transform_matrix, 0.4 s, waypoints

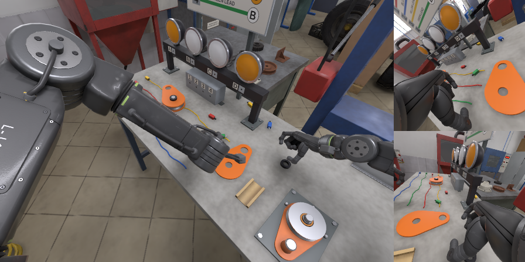R 479 -283 960, -4 53 -85, 99 14 4, 30, tips 13 10 91, 13 69 91, 5 36 63, -9 34 55, -18 33 50. L 473 -41 974, 12 0 -99, -99 2 -12, 29, tips 13 -10 91, 13 -68 91, 6 -36 62, -8 -34 55, -18 -34 49. Base. Head 0 49. Camera 132 -2 1459, 66 0 -75, 0 -100 0
right matrix: -0.140 0.989 -0.039 0.479 0.837 0.140 0.529 -0.283 0.528 0.042 -0.848 0.960; gripper: 0.030; thumb: 0.013 0.010 0.091; index: 0.013 0.069 0.091; middle: 0.005 0.036 0.063; ring: -0.009 0.034 0.055; little: -0.018 0.033 0.050
left matrix: -0.017 -0.992 0.121 0.473 -1.000 0.018 0.001 -0.041 -0.003 -0.121 -0.993 0.974; gripper: 0.029; thumb: 0.013 -0.010 0.091; index: 0.013 -0.068 0.091; middle: 0.006 -0.036 0.062; ring: -0.008 -0.034 0.055; little: -0.018 -0.034 0.049
base: 0.000 0.000 0.000
head: 0.000 0.849

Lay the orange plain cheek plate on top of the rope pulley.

right matrix: -0.583 0.807 -0.089 0.515 0.719 0.564 0.405 -0.249 0.378 0.172 -0.910 0.939; thumb: 0.012 0.010 0.090
left matrix: -0.018 -0.992 0.122 0.473 -1.000 0.019 0.001 -0.050 -0.003 -0.122 -0.993 0.947; gripper: 0.030; thumb: 0.012 -0.010 0.091; index: 0.013 -0.069 0.091; little: -0.018 -0.034 0.048
